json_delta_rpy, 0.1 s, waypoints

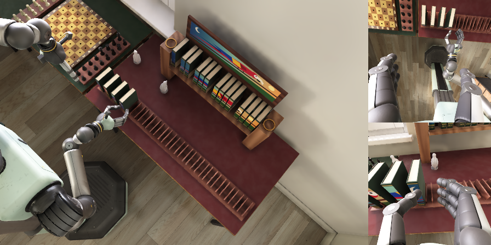R 517 27 140, 91 -1 -42, -1 -100 0, 32, tips 0 -26 145, 23 24 147, 0 24 147, -23 24 147. L 434 191 507, 0 0 -100, 0 -100 0, 126, tips 0 76 145, 23 -74 147, 0 -74 147, -23 -74 147. Base. Camera 302 -487 1552, 26 16 -95, 67 -74 6

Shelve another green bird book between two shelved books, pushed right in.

{"right": {"position": {"x": -3.5, "y": 35.1, "z": -12.1}, "rotation": {"roll": 0.1, "pitch": 0.1, "yaw": 0.1}, "thumb": {"thumb_x": 0.0, "thumb_y": 0.2, "thumb_z": 0.0}, "index": {"index_x": 0.0, "index_y": -0.2, "index_z": 0.0}, "middle": {"middle_x": 0.0, "middle_y": -0.4, "middle_z": -0.1}, "ring": {"ring_x": 0.0, "ring_y": -0.8, "ring_z": -0.1}}, "left": {"position": {"x": -0.1, "y": -0.3, "z": 0.1}}, "base": {"forward": 0.2, "left": -0.4, "turn_left": 0.0}}
